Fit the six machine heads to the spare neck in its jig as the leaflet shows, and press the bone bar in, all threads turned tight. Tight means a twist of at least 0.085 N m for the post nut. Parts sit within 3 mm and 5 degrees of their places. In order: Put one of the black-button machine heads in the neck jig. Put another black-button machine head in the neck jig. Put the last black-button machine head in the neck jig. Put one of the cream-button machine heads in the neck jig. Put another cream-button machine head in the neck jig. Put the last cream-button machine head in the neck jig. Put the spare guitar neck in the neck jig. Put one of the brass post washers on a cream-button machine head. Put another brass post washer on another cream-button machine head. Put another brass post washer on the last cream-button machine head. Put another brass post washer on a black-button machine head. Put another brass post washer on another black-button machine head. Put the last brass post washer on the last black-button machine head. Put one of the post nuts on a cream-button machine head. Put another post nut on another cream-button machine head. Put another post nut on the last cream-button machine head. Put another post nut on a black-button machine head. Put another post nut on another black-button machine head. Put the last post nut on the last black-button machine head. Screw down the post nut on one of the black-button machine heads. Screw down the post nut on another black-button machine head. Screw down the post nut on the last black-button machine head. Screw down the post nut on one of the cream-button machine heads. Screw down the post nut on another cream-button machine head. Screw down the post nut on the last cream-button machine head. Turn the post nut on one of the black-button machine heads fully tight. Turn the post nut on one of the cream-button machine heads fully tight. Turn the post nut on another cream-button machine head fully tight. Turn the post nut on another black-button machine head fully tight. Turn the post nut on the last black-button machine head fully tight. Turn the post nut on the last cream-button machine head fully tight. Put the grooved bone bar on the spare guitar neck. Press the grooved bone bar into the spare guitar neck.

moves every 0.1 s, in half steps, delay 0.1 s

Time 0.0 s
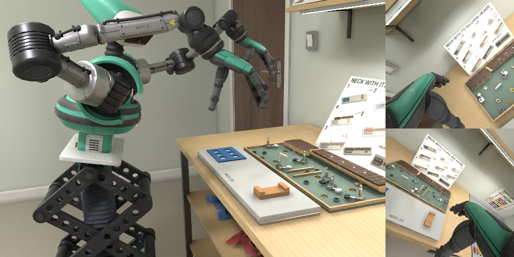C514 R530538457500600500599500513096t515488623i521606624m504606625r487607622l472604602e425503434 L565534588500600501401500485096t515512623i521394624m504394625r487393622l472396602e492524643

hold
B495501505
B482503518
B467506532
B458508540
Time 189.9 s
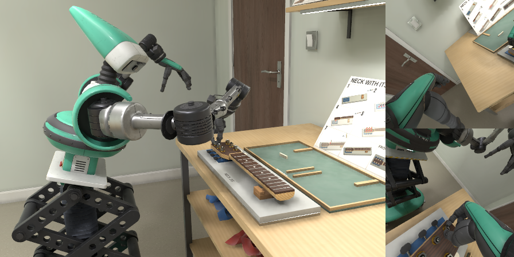C514 R523590557500600499449501586002t513534624i516558625m506544567r490540559l479540553e503551465 L484551632500600501404500473096t515512623i521394624m504394625r487393622l472396602e415548682

R502498500502616500500e457480449
R500498500502608500500m500501498r499501499l500501499
R500498500502606498500
R500500500500606500500
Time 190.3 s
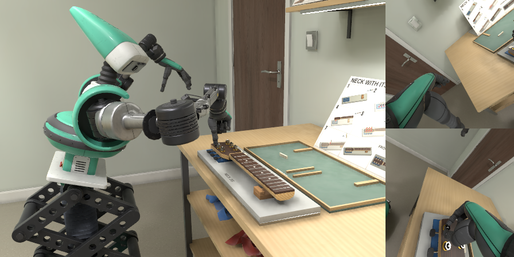C514 R523590557500600500526500596002t515534624i516558625m506545564r490541557l479541552e494547454 L484551632500600501404500473096t515512623i521394624m504394625r487393622l472396602e415548682

R500498500500610500500m500500499r500502499
R500498500500616500500
R500498500500622498500
R502498500498626498500e560468607
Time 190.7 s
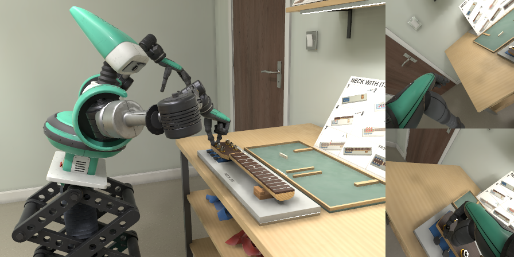C514 R523590557499600501590500543002t515534624i516558625m506545563r490543556l478542551e500542463 L484551632500600501404500473096t515512623i521394624m504394625r487393622l472396602e415548682

R500498500498626500500e553464620
R500500500498628500500e536440628
R498500498496628500500e512410626 Le500500500
R500500496494628501500e487390623
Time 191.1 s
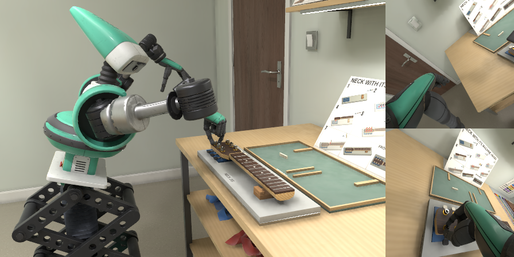C514 R523590557499600502595501470002t514534624i516558625m507545563r490543556l478542551e507536480 L484551632500600501404500473096t515512623i521394624m504394625r487393622l472396602e415548682

R500498496496616500500e471398604
R500498498498598500500i502487496e468424585
R500498498498566502500t502507498i501494498e477456555
R500498498498536502500t501500500i500501500
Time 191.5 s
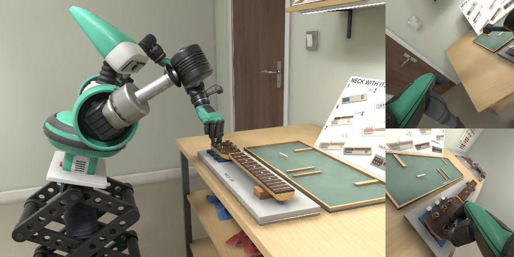C514 R522590557501600501546501411002t514534624i516557625m507545563r490543556l478542551e503517500 L484551633500600501404500473096t515512623i521394624m504394625r487393622l472396602e416548682

R500498498t500499500
Rt500499500i499502500
R500498500500482502500t500499500i499502500
R500498500500454502500t501498500i500504500
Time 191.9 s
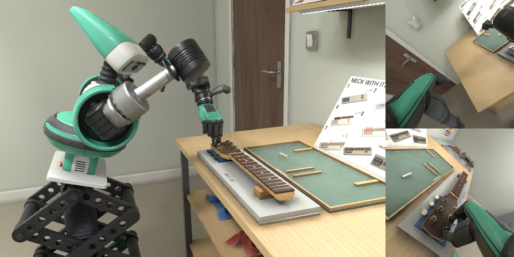C514 R522590557500600500532500405006t514531625i516559625m507545563r490543556l478542551e502515503 L484551633500600501404500473096t515512623i521394624m504394625r487393622l472396602e416548682

R500498500500422500500t501495500i499506500m500500502r500499502l500500502e489484457
R500496500500398500500m500499507r500498506l500499503
R498494500500384500500t501498500m500499505r500498504
R498496500502380500500t500501500m500499507r500497504l501498505e482510391
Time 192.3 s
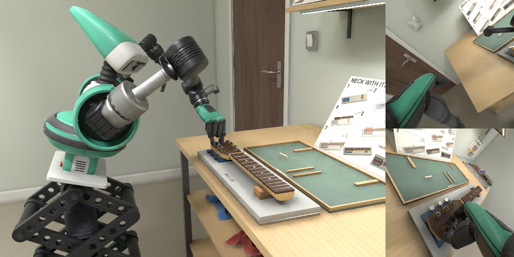C514 R523590557500600501571501430013t514527625i515564625m507545565r490542558l478541553e500513496 L484551633500600501404500473096t515512623i521394624m504394625r487393622l472396602e416548682

R500498500502378500500t500501500m500500505r500498504l500499503
R498498500502378500500m500500505l500500503e478556374
R498498500500378500500l500500502
R500500500502380500500r500500502
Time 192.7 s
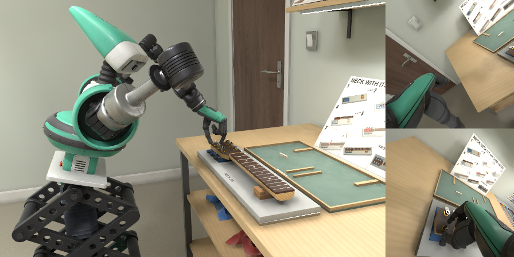C514 R523589558500600500600500506012t515527625i515566626m507544572r490539564l478540557e497518473 L484551633500600501404500473096t515512623i521394624m504394625r487393622l472396602e415548682

R500500500502388500500r500501501
R500498500502398500500r500501501l501500501
R500498500502404502500r500501501
R502498502502406502500l500499501
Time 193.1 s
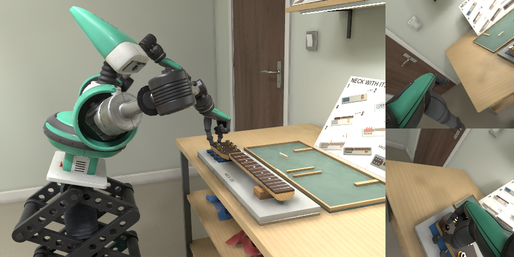C514 R522589557501600499561500580012t515527625i515566626m507544574r490540565l479540559e491533455 L484551632500600501404500473096t515512623i521394624m504394625r487393622l472396602e416548682

R502500502502406502500
R500500502502402502500e530560514 Le500502500
R498500502500392502500
R498502500500382504500
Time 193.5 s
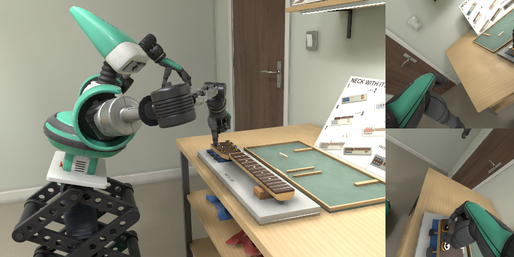C514 R523589558501600500498500600012t515527625i515566626m507544574r490540566l478539560e496543457 L484551632500600501404501473096t515512623i521394624m504394625r487393622l472396602e416548683

R498500502500378502500
R498502500500378504500
R498502500500378502500e551510598
R498502500498384502500t500505500i500495500
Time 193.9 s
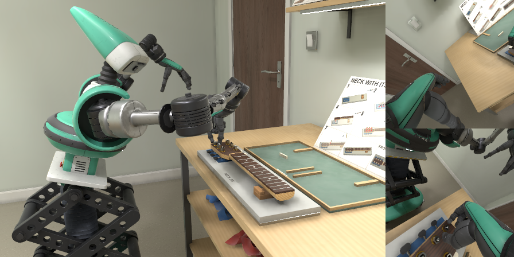C514 R523589557501600501425500566012t515527625i515566626m507544574r490540566l478539560e507547473 L484551633500600501404500473096t515512623i521394624m504394625r487393622l472396602e416548682

R498502500498400502500t500506500i501494500
R498502500498426502500t500506500i501494500e518500562
R498500500498462500500t500505500i501494500
Rt500505500i500494500
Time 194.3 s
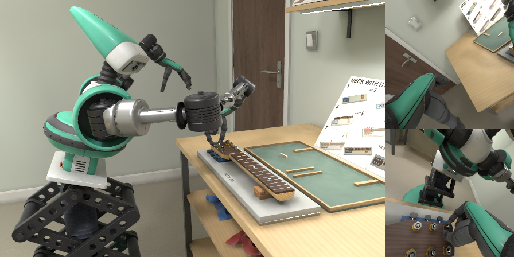C514 R522590557500600502401500510004t515533625i516560626m507544574r490540566l478539560e511547485 L484551633500600501404500473096t515512623i521394624m504394625r487393622l472396602e416548682

R500498500498498500500t500504498i500496498
R500500500t501510496i502491496m500500498r500500498l501501498
R500500500t502515494i503486494m500500497r500500497
Rm500500497l501501497
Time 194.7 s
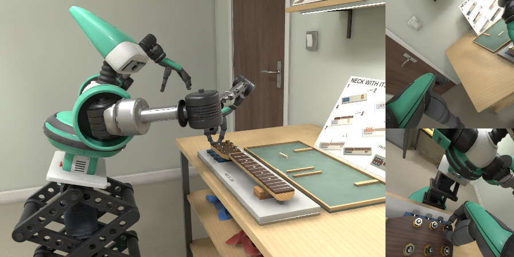C514 R522590557500600501400500508003t515534624i516559625m507544573r490540566l478539559e511547486 L484551632500600501404500473096t515512623i521394624m504394625r487393622l472396602e415548682

R500498500500508500500m500500497r500500497
R500498500500532500500m500500497r500500497l500500498
R500498500500560500500t501513496m500500497r500500497l500500498
R500498498500590500500m500500497r500500497l500500498e474498423
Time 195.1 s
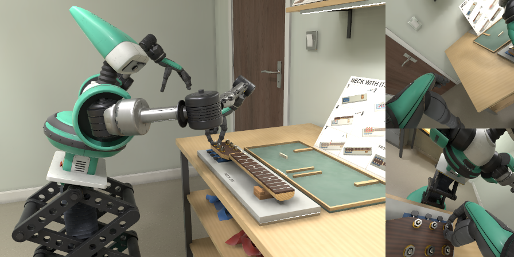C514 R522590558500600501401500516002t515535624i517558625m507544569r490540562l479540556e511547484 L484551633500600501404500473096t515512623i521394624m504394625r487393622l472396602e415548682

R500498498500610500500
R500498500500620500500t503513496m500500497r500501497l500501498e454490403
R500498500502622500500
R500498500502620498500m500500497l500501498
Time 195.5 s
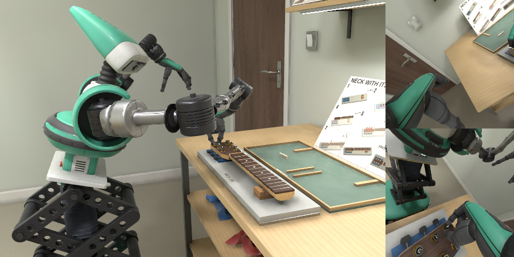C514 R523590557500600499435500576002t514535624i517558625m507544566r490540559l479540554e504547468 L484551632500600501404500473096t515512623i521394624m504394625r487393622l472396602e415548682

R500498500502616498500t504514496i501487495m500501498r499501498l500501498e450480436
R500498500502610500500
R500498500502606500500
R500498500502602500500r500502499
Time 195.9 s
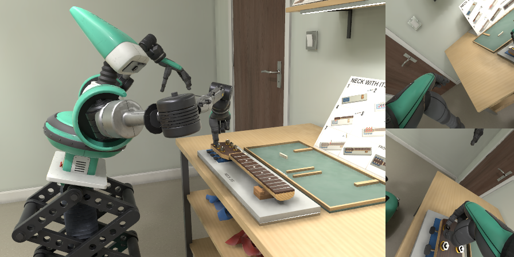C514 R523590557499600500518500598002t515534624i516558625m507545563r490542556l478542551e494542454 L484551632500600501404500473096t515512623i521394624m504394625r487393622l472396602e416548682

R500498500500602498500
R500498500500604498500e516466530
R500498500498612498500
R500498500498618498500e544450581
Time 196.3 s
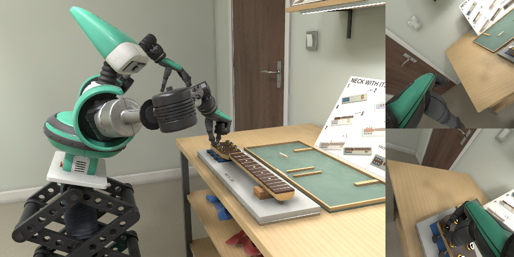C514 R523590557499600501572500570002t515534624i516558625m507545563r490543555l478542551e494539455 L484551632500600501404500473096t515512623i521394624m504394625r487393622l472396602e416548682

R500498500498622498500
R502498500498622498500e547456617
R502498500498624498500
R500498500496622499500e524454624
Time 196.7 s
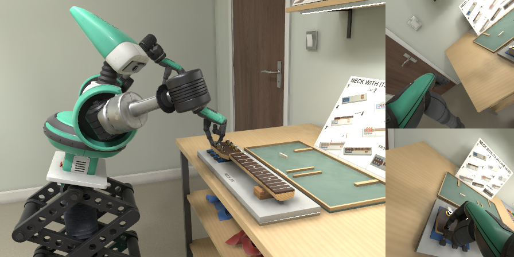C514 R523590557499600502600501495002t515534624i516558625m507545563r490543555l478542551e503530473 L484551633500600501404500473096t515512623i521394624m504394625r487393622l472396602e416548682

R498500498496622500500e499432621
R500498498496618500500e476414612
R502498498496602500500e473434590
R502498498496578500500t503509497i501492497e478458565
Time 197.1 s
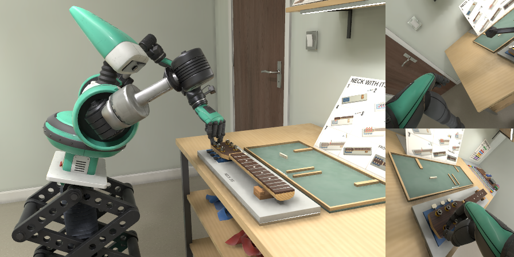C514 R522590557500600502564502423002t514534624i516558625m507545563r490543555l478542551e504519495 L484551633500600501404500473096t515512623i521394624m504394625r487393622l472396602e416548682

R500498498498544500500t500502499i500498499
R502498498498520500500t500499500i500501500
Rt500499500i500501500
R500498498500492500500t501499500i500502500
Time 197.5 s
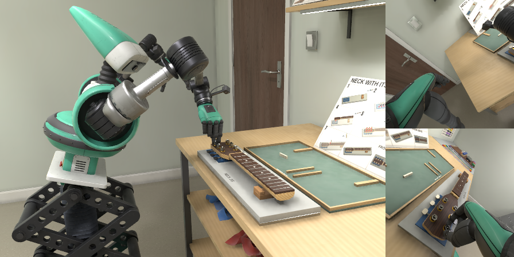C514 R522590557500600501531501405005t513532624i516558625m507545563r490543555l478542551e501514504 L484551633500600501404500473096t515512623i521394624m504394625r487393622l472396602e415548682

R500498500500466500500t501499500i500503500
R500496500500436500500t501496500i499506500m500500502r500499502l500499501e490486467
R500496500500406500500t501496500m500500504r500496503l500500503
R500496498500388500500t501497500m500497506r500499505l500499503e484490419
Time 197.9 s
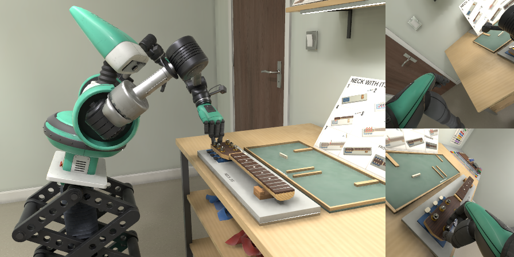C514 R523590557500600501551501414009t514530625i516562625m507545563r490543556l478542551e501512501 L484551633500600501404500473096t515512623i521394624m504394625r487393622l472396602e415548682

R498496500500378500500t501500500i500502501m499500505r500499504l501498506e495524394
R498496500500378500500m499501504r500500507
R500500500500378500500m500501504r500499505l500500503
R500498500502378500500m500500502r500500504l500500502e468550377
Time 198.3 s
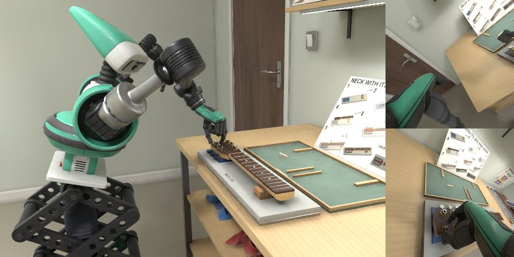C514 R523589557499600501597501477013t515528625i515566626m506544570r490541562l478539557e499515482 L484551633500600501404500473096t515512623i521394624m504394625r487393622l472396602e415548682

R498500500502380500500m500500502
R498498500502384500500m500500502r500500501
R500500500502394500500
R502500502502402500500
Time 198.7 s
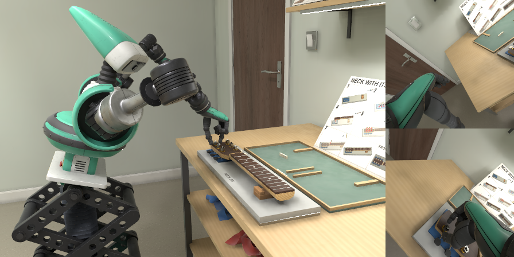C514 R522589557500600500583500556012t515528625i515566626m506544573r490540566l478539559e493526460 L484551632500600501404501473096t515512623i521394624m504394625r487393622l472396602e415548682

R500500502502406502500m500500501
R500498502502406502500e511548493
R500498502502404502500e525562507 Le502502500
R500500500500396502500
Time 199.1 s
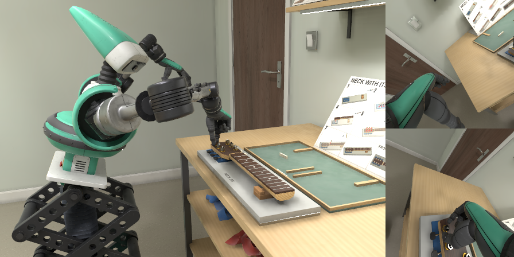C514 R523589558501600500523500597012t515528625i515566626m506544574r490540566l478539559e493538455 L484551633500600501404500473096t515512623i521394624m504394625r487393622l472396602e416548682

R500500500500386502500
R500500500500378502500
R498502500500376504500
R496504500500376504500
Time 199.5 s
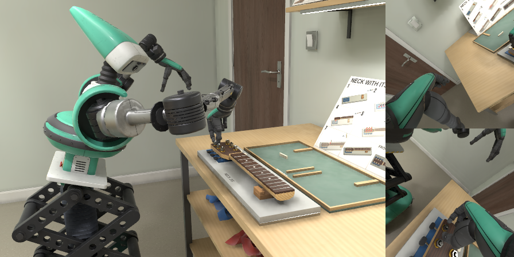C514 R523589557502600500457501590012t515528625i515566626m506544574r490540566l478539559e500544462 L484551632500600501404500473096t515512623i521394624m504394625r487393622l472396602e416548682

R498504502500380502500t500503500i500496500e547506603
R498502502498394502500t500505500i500493500
R498500500498416500500t500505500i501493500
R498500500498448500500t500505500i501492500
